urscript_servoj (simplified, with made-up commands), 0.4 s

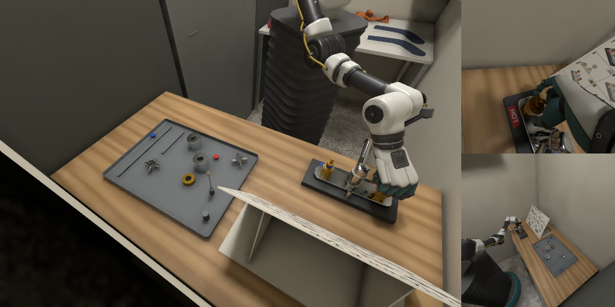R joints 43 0 53 -1 -58 12, 675 -221 77, 2 12 -99, 99 -16 0, 28, tips 5 16 124, 25 74 125, 6 45 69, -10 42 61, -22 41 56. Torso joints 448. Base. Camera 804 -705 589, -61 20 -76, 36 93 -4
servoj([0.7535, -0.0056, 0.9185, -0.0094, -1.0116, 0.2080])
rq_move(182)
set_thumb([0.005, 0.016, 0.124])
set_index([0.025, 0.074, 0.125])
set_middle([0.006, 0.045, 0.069])
set_ring([-0.010, 0.042, 0.061])
set_little([-0.022, 0.041, 0.056])
set_torso([0.448])
set_base([0.000, 0.000, 0.0000])

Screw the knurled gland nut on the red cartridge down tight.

rq_move(255)
set_thumb([0.002, 0.036, 0.124])
set_index([0.028, 0.055, 0.123])
set_middle([0.006, 0.045, 0.068])
set_ring([-0.010, 0.042, 0.062])
set_little([-0.021, 0.041, 0.055])
